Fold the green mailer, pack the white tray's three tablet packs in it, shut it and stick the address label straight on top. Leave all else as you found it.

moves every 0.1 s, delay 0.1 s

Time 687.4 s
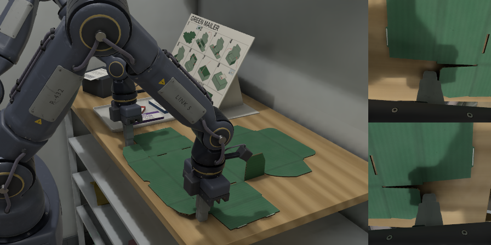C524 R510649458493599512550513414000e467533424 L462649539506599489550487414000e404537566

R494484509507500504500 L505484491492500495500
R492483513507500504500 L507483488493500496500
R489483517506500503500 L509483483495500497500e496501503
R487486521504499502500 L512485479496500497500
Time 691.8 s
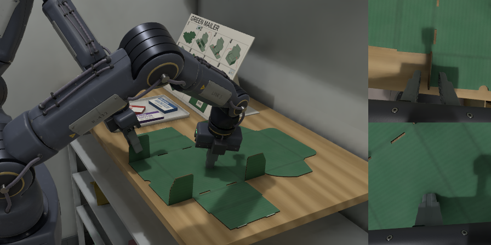C524 R517649514483594530598515509000e487553443 L469640522529594517551500414028e408527541

hold
hold
L500499501
L500498502
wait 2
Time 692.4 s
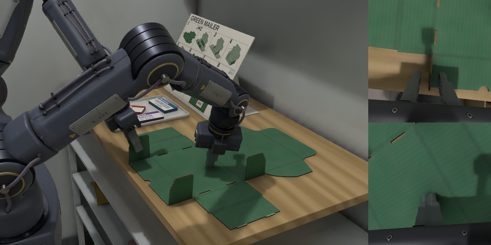C524 R517649514483594530598515509000e487553443 L469640522529594517551500414028e407527542

hold
L500500500500500500495
hold
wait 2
L499500501500500500495
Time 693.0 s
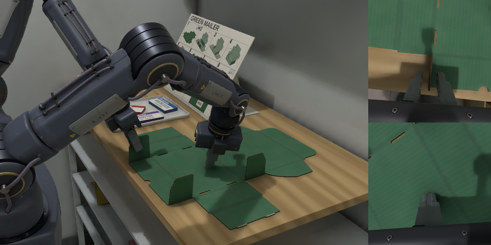C524 R517649514483594529598515509000e487553443 L469640522529594517551500414023e408527542

hold
L499499500500500500495
L500499500
L500500500500500500496
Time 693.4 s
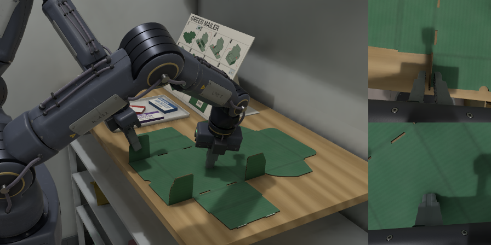C524 R517649514483594530598515509000e487553443 L469640522529594518551500414013e407527541

hold
L499500501500500500497
hold
R498510501
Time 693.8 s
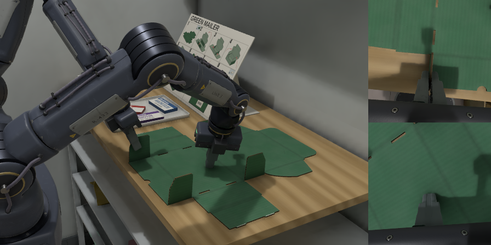C524 R517649514483594530598515509000e487553443 L469640522529594517550500414003e408527541

hold
L502497502500500501497
L508494504499500502500
L514491506498500503500
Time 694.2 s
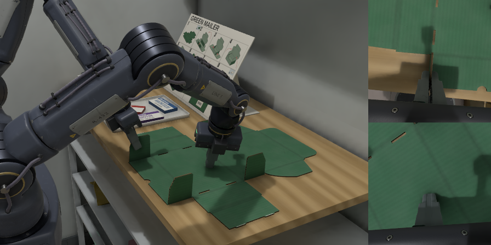C524 R518649514483594530598515509000e487554443 L470640523527595516550501413002e408528543

L518489508498499502505
L522490509498499499500
L524493509498499498500
L524496509498498499505
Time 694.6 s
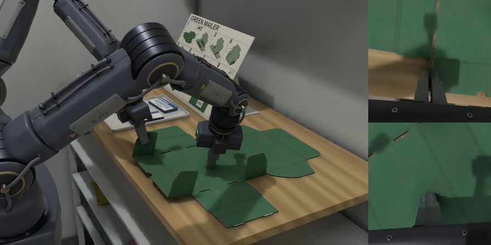C524 R518649515484594531599513509000e487554443 L475637526520597513549502413004e410530547

L523500508498498499505
R500500500500500500510 L498500499500500500500
R500500500500500500505
hold
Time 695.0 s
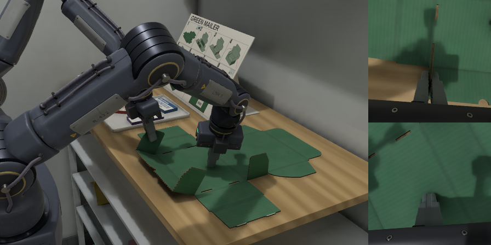C524 R519649515485594531599513509000e487553443 L478637528520597513549502413003e411532548

L498500500500500501505
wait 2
R499503500
R499506500
R499507500 L500499501497499505500
